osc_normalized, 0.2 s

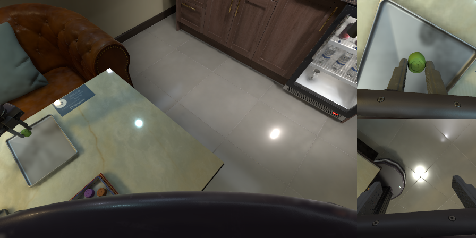R 458 -435 485, 0 0 -100, 0 -100 0, 110. L 459 624 65, -1 0 -100, 91 -41 -1, 27. Base. Camera 125 0 695, 51 -1 -86, -2 -100 0

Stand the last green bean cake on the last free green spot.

[-0.003, 0.002, 0.002, 0.000, 0.000, 0.000, -1.00, -0.152, -0.127, 0.084, 0.000, 0.000, 0.000, 0.51, 0.000, 0.000, 0.000]
